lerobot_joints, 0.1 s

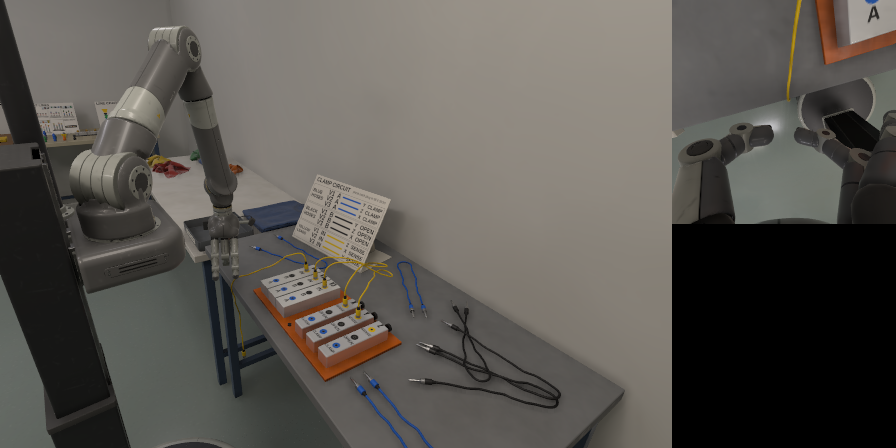R joints -44 45 -5 125 30 12 118, 373 270 962, -1 4 -100, -40 -92 -3, 24, tips 0 -25 158, 30 125 157, 0 23 160, -30 125 157. Torso joints 985. Base. Camera -30 -865 1619, 56 72 -41, 80 -60 3
{"j1.pos": -44.2, "j2.pos": 44.7, "j3.pos": -5.2, "j4.pos": 125.4, "j5.pos": 30.0, "j6.pos": 12.2, "j7.pos": 118.2, "grip.pos": 16, "thumb_x.pos": 0.0, "thumb_y.pos": -24.9, "thumb_z.pos": 157.9, "index_x.pos": 30.3, "index_y.pos": 124.6, "index_z.pos": 156.9, "middle_x.pos": 0.0, "middle_y.pos": 22.7, "middle_z.pos": 159.9, "ring_x.pos": -30.3, "ring_y.pos": 124.8, "ring_z.pos": 156.7, "t1.pos": 984.6, "forward.pos": 0.0, "left.pos": 0.0, "turn_left.pos": 0.0}

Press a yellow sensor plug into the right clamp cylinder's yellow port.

{"j1.pos": -46.6, "j2.pos": 48.6, "j3.pos": -6.4, "j4.pos": 123.3, "j5.pos": 31.1, "j6.pos": 11.0, "j7.pos": 119.8, "grip.pos": 16, "thumb_x.pos": 0.0, "thumb_y.pos": -24.6, "thumb_z.pos": 157.7, "index_x.pos": 30.3, "index_y.pos": 123.9, "index_z.pos": 157.0, "middle_x.pos": 0.0, "middle_y.pos": 22.5, "middle_z.pos": 159.9, "ring_x.pos": -30.3, "ring_y.pos": 125.0, "ring_z.pos": 156.4, "t1.pos": 984.7, "forward.pos": 0.0, "left.pos": 0.0, "turn_left.pos": 0.0}
